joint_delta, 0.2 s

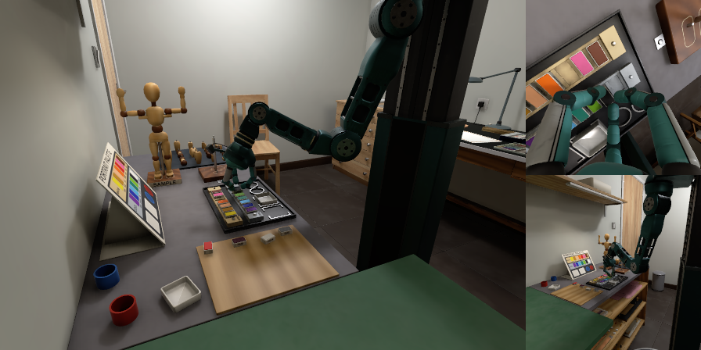R joints 37 10 106 16 -86 121, 410 -263 847, -6 -34 -94, -94 -31 17, 18, tips 0 -22 152, 9 5 147, -18 10 152. Torso joints 685. Base. Camera 795 501 1215, -50 -78 -37, -84 54 -1

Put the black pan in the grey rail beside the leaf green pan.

R499499499497504504485t500508497i500500500m510494495 B500500500
